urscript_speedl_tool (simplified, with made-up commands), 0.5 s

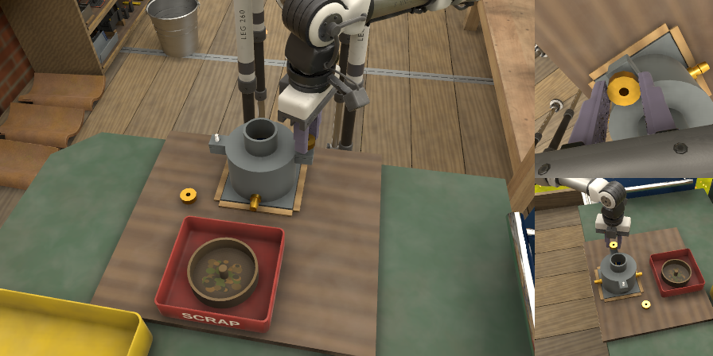R 50 530 526, 0 100 0, -53 0 -85, 28. Camera 665, -2 77 64, 100 3 0

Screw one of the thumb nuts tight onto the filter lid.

speedl(in_tool([0.001, 0.000, 0.011, 0.00, 0.00, 0.00]), a=5)
rq_move(214)
